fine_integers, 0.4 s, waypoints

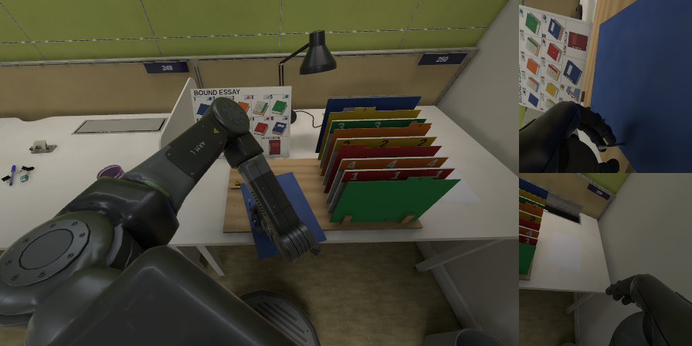R 369 -478 503, 0 0 -100, 100 0 0, 96, tips 15 -12 123, 21 106 124, 4 106 125, -13 107 122, -28 104 102. L 296 209 48, -26 56 -79, -91 -42 0, 15, tips 15 -32 124, 24 -62 125, 6 -62 125, -10 -40 66, -21 -39 60. Base. Head 32 48. Camera 78 40 627, 54 36 -76, 53 -85 -2
36936,-47844,50343,22213,22215,22,9600,1493,-1203,12306,2112,10564,12424,394,10632,12532,-1255,10668,12163,-2816,10435,10223,29600,20850,4824,-22545,14458,7767,1529,1463,-3167,12437,2423,-6231,12526,634,-6160,12547,-981,-4040,6594,-2142,-3911,5971,0,0,0,5620,8303

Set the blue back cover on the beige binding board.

36953,-47837,50338,22212,22215,24,9600,1492,-1200,12307,2112,10562,12425,393,10631,12533,-1256,10666,12164,-2816,10434,10224,29274,20248,7855,-22198,15436,7813,1606,1476,-3158,12435,2454,-6179,12513,634,-6207,12446,-986,-4060,6582,-2119,-3913,5981,16,2,-6,5618,8302
